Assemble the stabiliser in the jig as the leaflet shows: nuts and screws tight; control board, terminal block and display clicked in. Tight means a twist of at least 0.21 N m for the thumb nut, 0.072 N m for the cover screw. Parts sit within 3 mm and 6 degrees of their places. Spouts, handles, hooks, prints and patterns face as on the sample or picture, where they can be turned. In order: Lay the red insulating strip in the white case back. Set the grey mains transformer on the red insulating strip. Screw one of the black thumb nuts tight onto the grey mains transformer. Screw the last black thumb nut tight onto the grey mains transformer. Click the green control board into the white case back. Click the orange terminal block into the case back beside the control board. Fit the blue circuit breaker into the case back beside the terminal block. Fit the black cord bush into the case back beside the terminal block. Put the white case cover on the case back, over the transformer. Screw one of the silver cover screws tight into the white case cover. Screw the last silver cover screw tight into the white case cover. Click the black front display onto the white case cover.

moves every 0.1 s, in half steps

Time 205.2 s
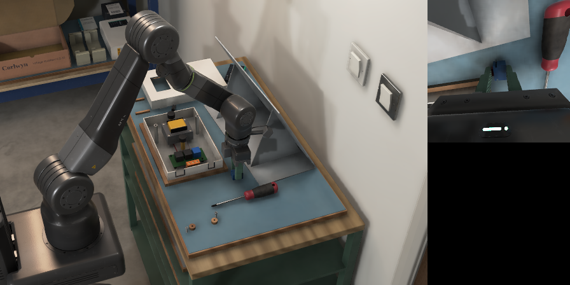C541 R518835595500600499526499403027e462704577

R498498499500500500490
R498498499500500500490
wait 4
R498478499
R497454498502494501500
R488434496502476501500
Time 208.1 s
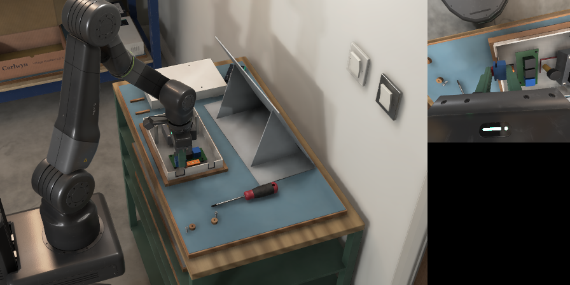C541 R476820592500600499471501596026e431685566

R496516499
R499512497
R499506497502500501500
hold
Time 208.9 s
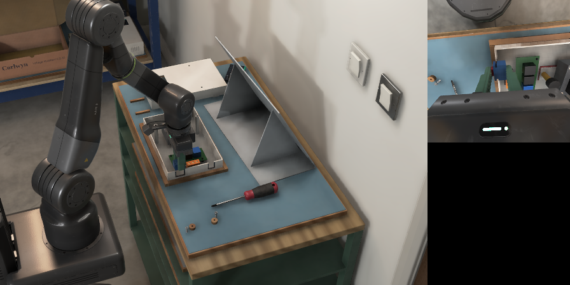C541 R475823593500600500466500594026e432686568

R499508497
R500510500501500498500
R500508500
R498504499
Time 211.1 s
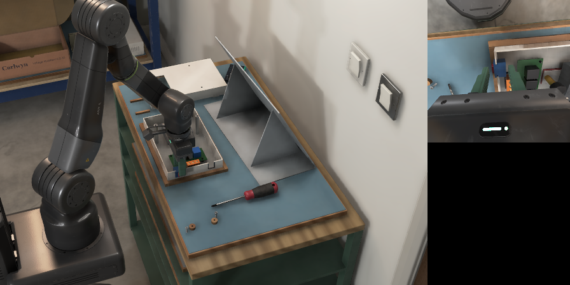C541 R475826592500600500466500594036e434688570

R460444484
R447470478
R446498480
R467512487
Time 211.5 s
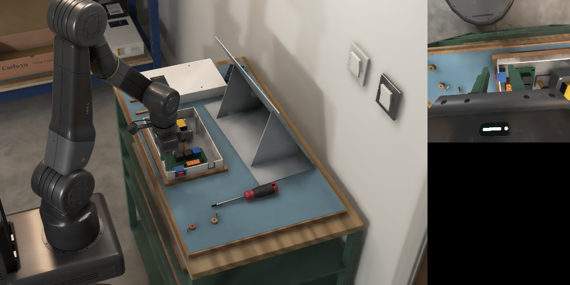C541 R466819589501600500466500594036e423683561

R491516496
R500514500
R500506500
hold
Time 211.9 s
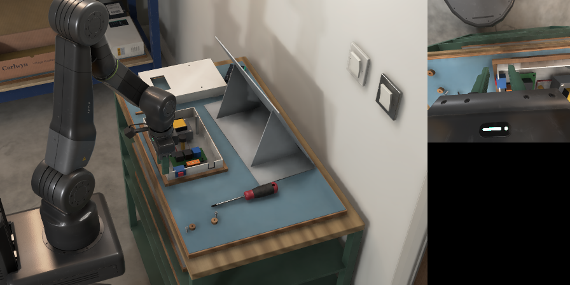C541 R464822588500600500466500594036e424683563

hold
hold
B500503500
B500511500
B500522500
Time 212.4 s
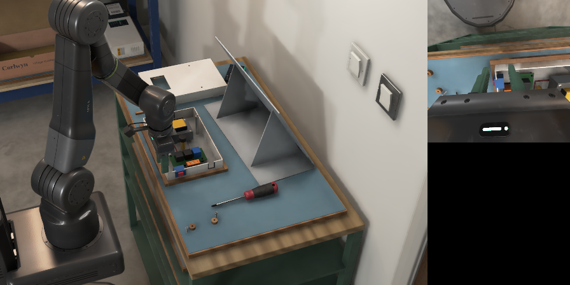C541 R463822589500600500466500594036e424683565

B499533500
B499543500
B499551500
B500557501
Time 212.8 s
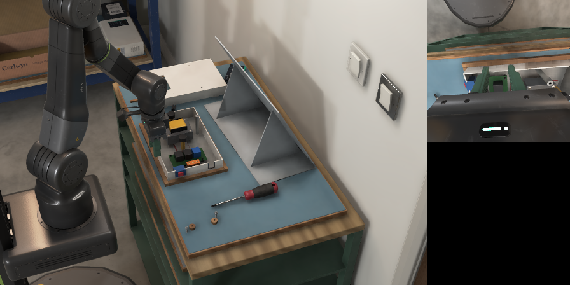C541 R455822610500600500466500594036e417683582

B500562501
B499564500
B499563500
B499561500
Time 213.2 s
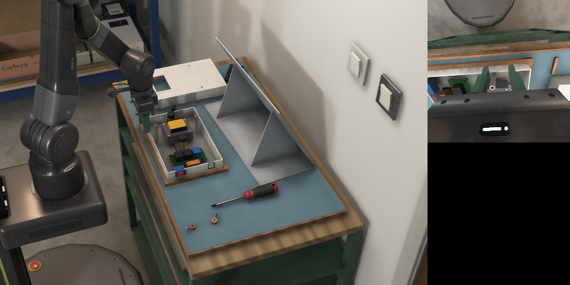C541 R445822637500600500466500594036e407683608

B499557500
B499550500
B499542500
R501500496 B500533500
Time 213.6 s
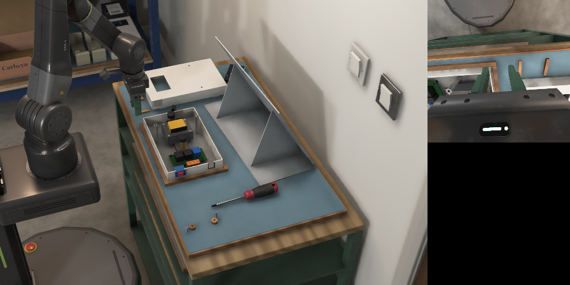C541 R438822657500600500466501594036e399683629

B500523500
B500511501
hold
hold
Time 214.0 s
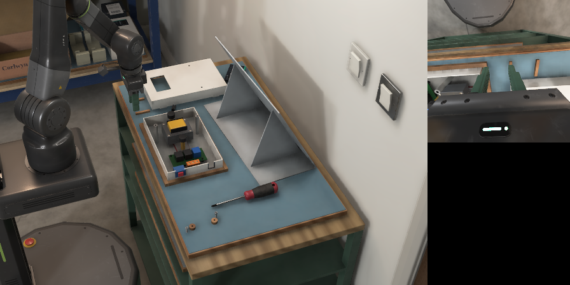C541 R437822661500600500466500594036e397683635

hold
hold
hold
hold
R500496500500500500488
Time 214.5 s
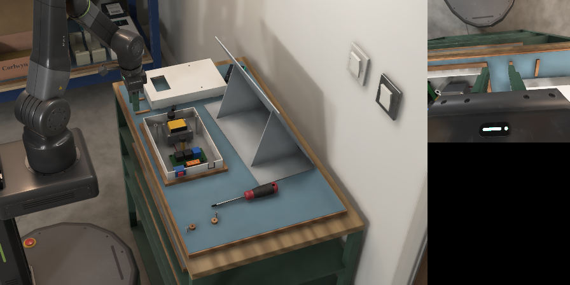C541 R437822661500600500466500594036e397683635

R503480499500506500500
R507464500500516500500
R521468505500542500500
R536484511500570500500
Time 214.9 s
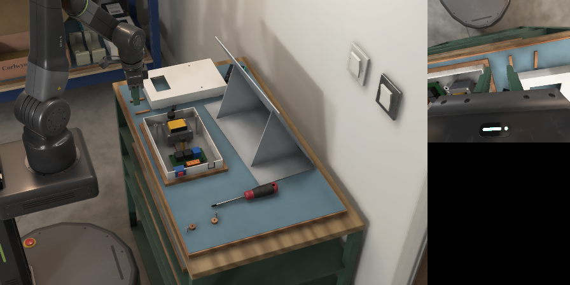C541 R439816661500600500482500598024e395682631

R544496514500586500500
R546498515500590500500
R546498515500590500500
R544500514501588498500
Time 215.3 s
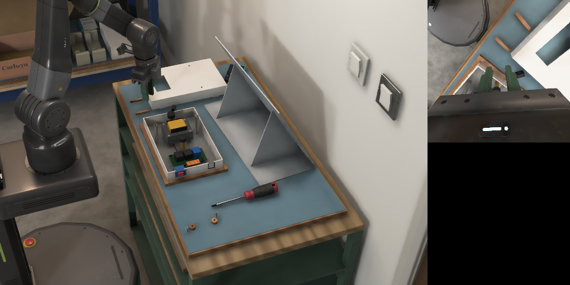C541 R449816665500600500548500588024e401684635

R544500514501588498500
R544500514500590500500
R546500515500590500500
R544500514500590500500
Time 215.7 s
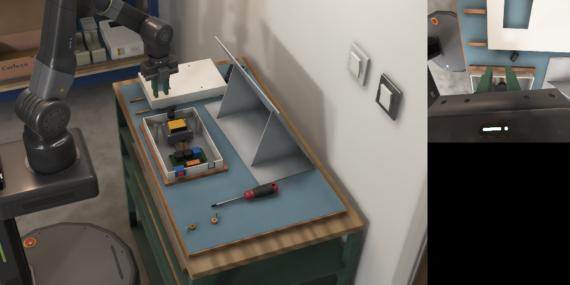C541 R459816668500600500593500538024e407687639

R542504512500586500500
R538514512500576500500
R523534506500548500500
R506550502500520500500
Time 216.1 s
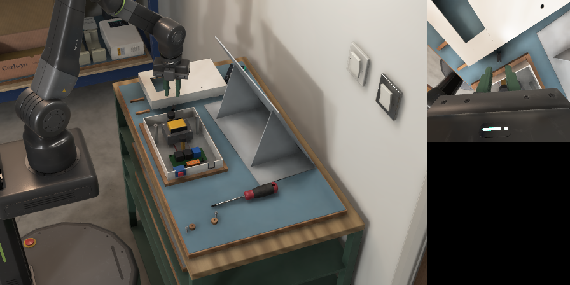C541 R467818671500600500599500487024e414690643

R500540500
R498520499
R498508499
R498504499
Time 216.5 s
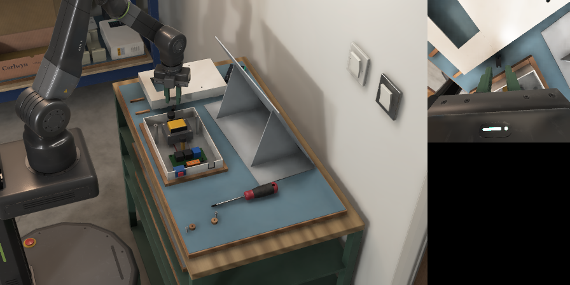C541 R467826671499600500598501482024e418693647

R498502499
hold
hold
hold
R499512497501500498500
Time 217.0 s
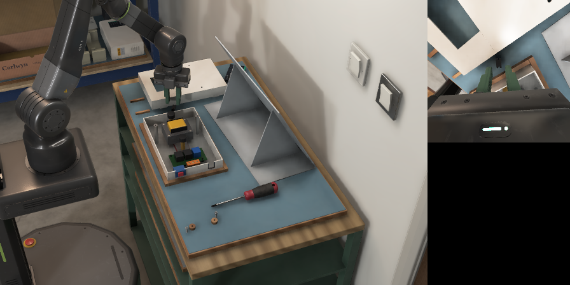C541 R467827671500600500598500482024e418693647

R499524497
R498530499
R498530499
R498524499
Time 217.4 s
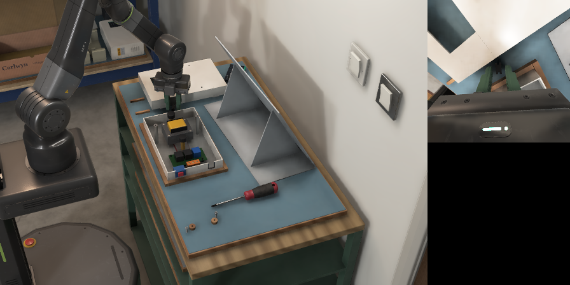C541 R467834671500600500598500482024e422696650

R498514499
R498506499
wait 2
R499498497500500500475
hold
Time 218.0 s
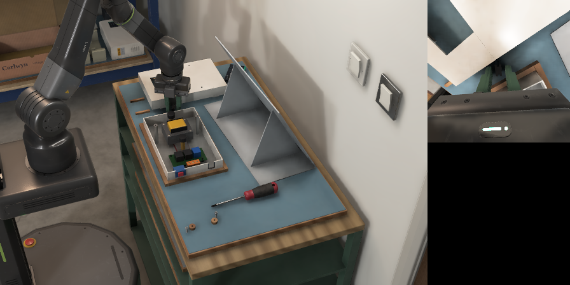C541 R467835671500600500598500482024e423697651

hold
hold
hold
hold
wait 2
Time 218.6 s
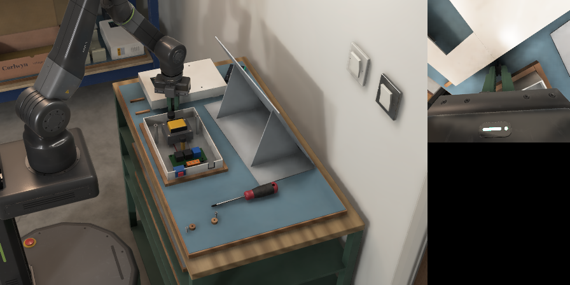C541 R467835671500600500598500482010e423697651

R498478499
R498456499
R500432493501502498500
R506418485500506500500
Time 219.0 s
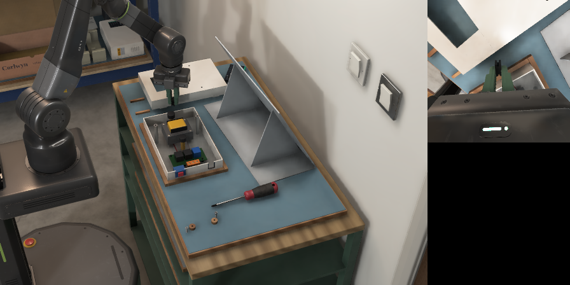C541 R468824670501600501598499481010e418693646

R515422461500516500500
R526442435500528500500
R533468418500534500500
R537490409498538499500
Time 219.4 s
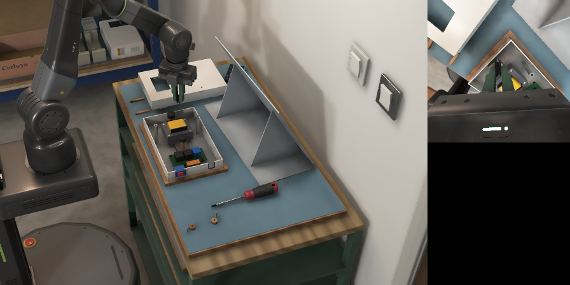C541 R474813655501600501592500460010e413687635

R539498405497538501500
R538500407497538501500
R538500407498540499500
R538500407498540499500
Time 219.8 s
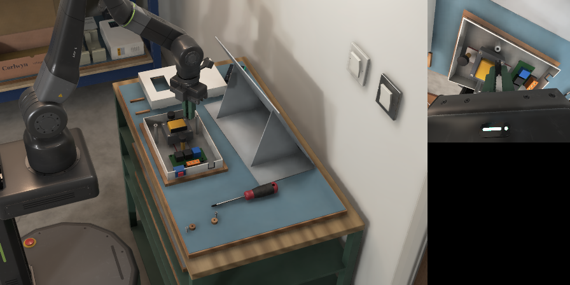C541 R483813634500600500576500434010e418688627

R538498407500538500500
R538498407500538500500
R536500406498538499500
R538500407498538499500
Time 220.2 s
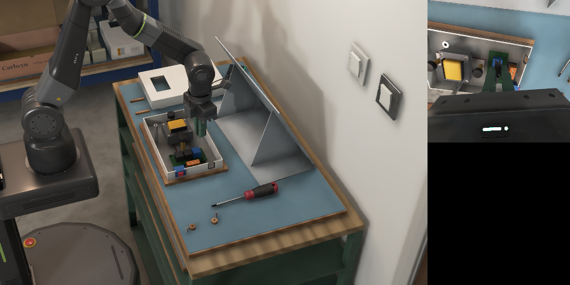C541 R491813613500600500553500415010e424689619

R534504412498538499500
R530512421498534499500
R520530450498520499500
R508544481500508500500
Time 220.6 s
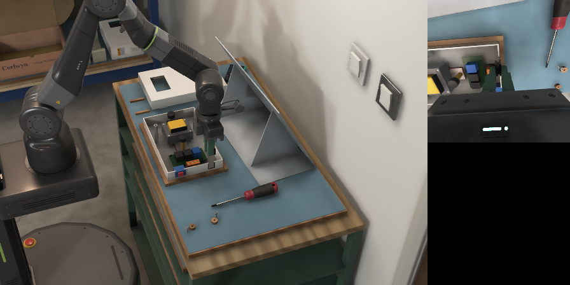C541 R497818599500600500535500406010e432693612

R501536498
R497520501
R497508501
R497504501
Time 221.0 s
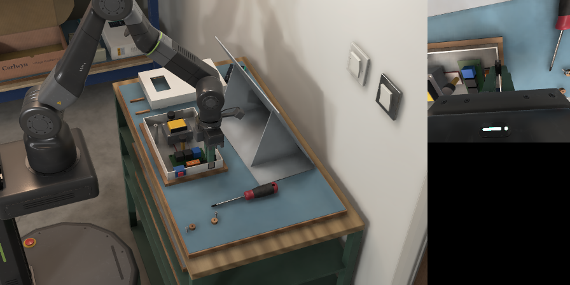C541 R497823599500600500534500406010e436695612

hold
hold
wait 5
R496504502
R496508502
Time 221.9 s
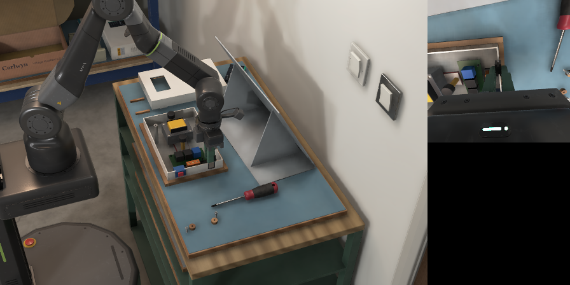C541 R497824599500600500534500406010e437696612

R497510501
R497508501
hold
hold
R497514501
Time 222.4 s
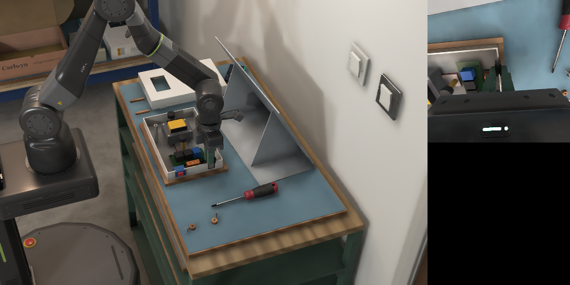C541 R497825599500600500534499406010e438696613

R497528501
R497534501
R497534501
R499526502
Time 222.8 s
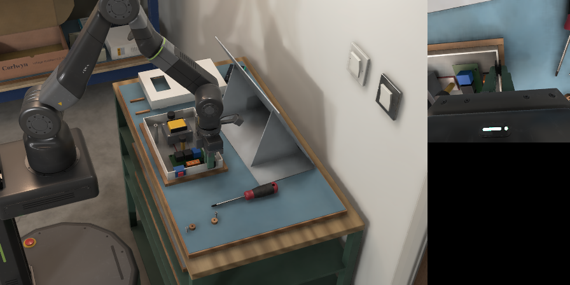C541 R497830599501600500534499406010e441699613

hold
hold
R496506502
R496500502500500500510
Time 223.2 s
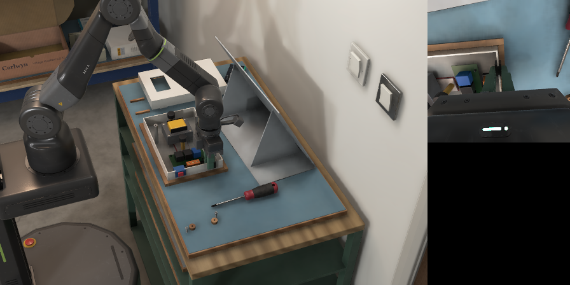C541 R497830599501600500534499406010e441699613

R496500502500500500509
hold
R499498502
R500494500
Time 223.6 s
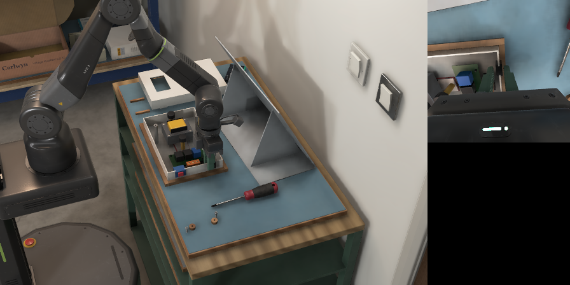C541 R497830599500600500534499406019e441699613

R497478501
R495456504
R491436520
R481428541500500500538
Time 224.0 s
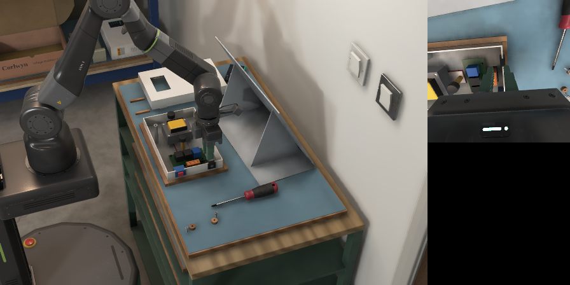C541 R496820603501600500534499406019e434694613

R470446567
R462472586
R458490595
R458496595
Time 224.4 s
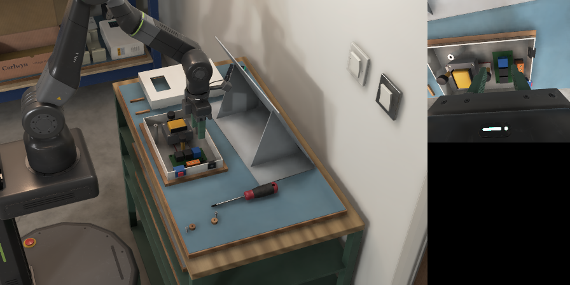C541 R488814622501600499534499406056e424689620

R458500595
R458500595
R458500595
R457500594
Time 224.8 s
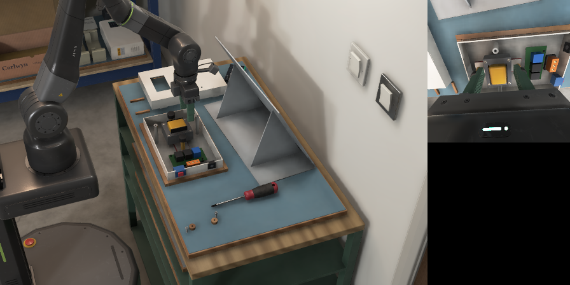C541 R479814643501600499534499406057e417688629

R457498594
R458498595
R460500596
R460500596
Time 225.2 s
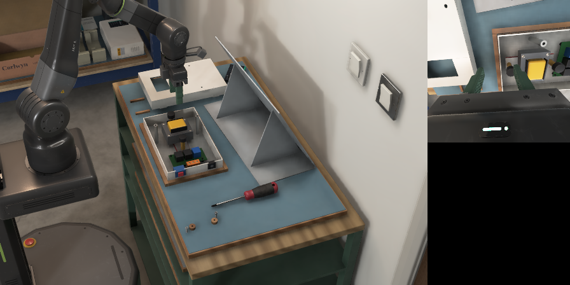C541 R470814665501600499534499406057e412688637

R458498595
R460502589
R470518567
R483532539
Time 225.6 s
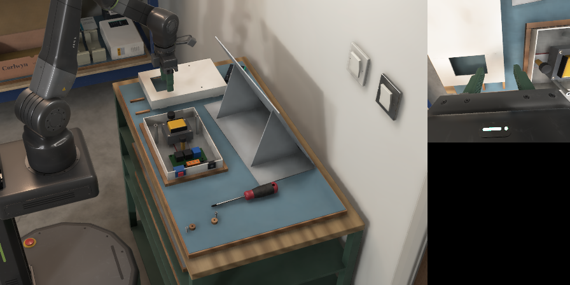C541 R462817682501600499534499406057e409690646

R493528517
R498518503
R499508497
R499504497
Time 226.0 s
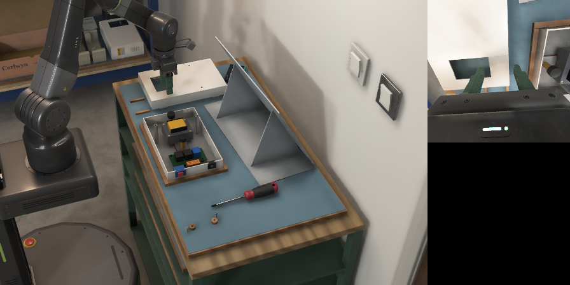C541 R462820683500600500534499406057e411692649

hold
hold
R498498499500502500500
hold
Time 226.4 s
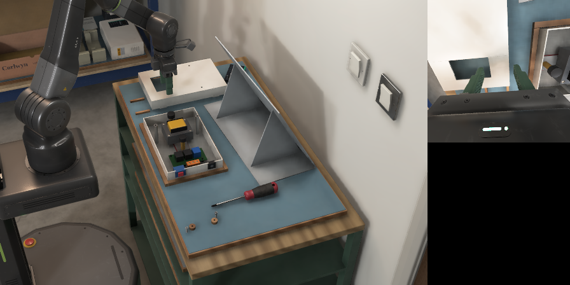C541 R462821683500600499533499406057e411692649

hold
R499500497
hold
R499508497
R499524497502498501500
R501538498
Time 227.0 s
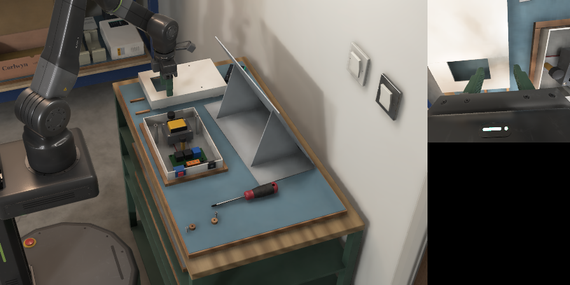C541 R462823683500600500534500406057e413693651

R501544498
R499538497
R498526499
R498512499
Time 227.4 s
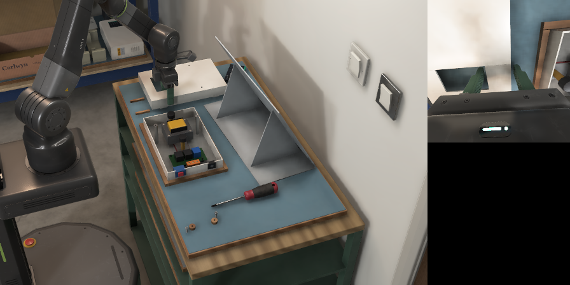C541 R462832683500600500534500406057e417697655

hold
R499500497
R499500497500500500460
R498498499500500500460
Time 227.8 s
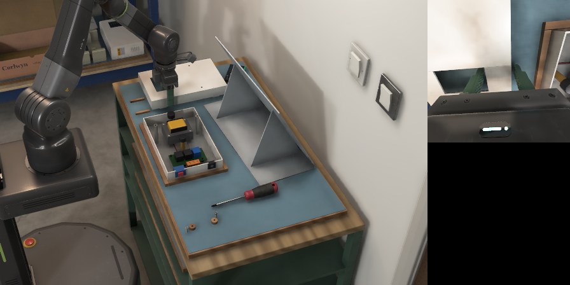C541 R462832683500600500534500406057e418697656

R498498499500500500460
hold
hold
hold
hold
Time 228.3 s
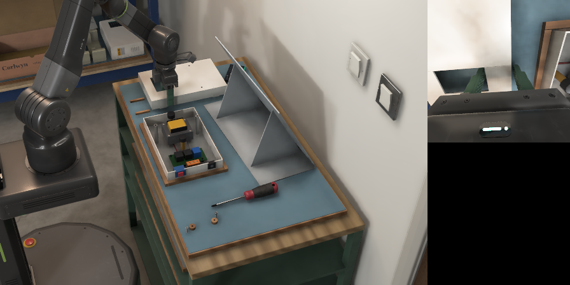C541 R462832683500600500534500406044e417697656

R498498499501500498460
R498498499501500498490
R498498499500500500490
R499498497501500498490
hold
